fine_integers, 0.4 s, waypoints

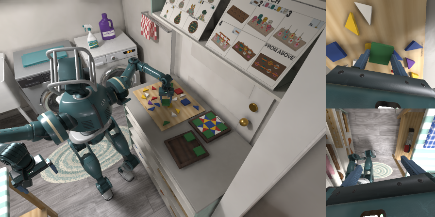R 307 -370 313, 0 0 -100, 0 -100 0, 110. L 168 528 71, -1 0 -100, -73 -68 1, 59. Base. Camera 912 -261 1099, -49 50 -72, 71 70 0
30707,-36960,31326,31402,2,4,11000,16832,52774,7078,28785,-12481,-129,5937,0,0,0

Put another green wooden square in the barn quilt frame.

30705,-36953,31349,31404,10,-2,11000,28603,43827,7082,29847,-9909,-193,5738,-14,-3,2
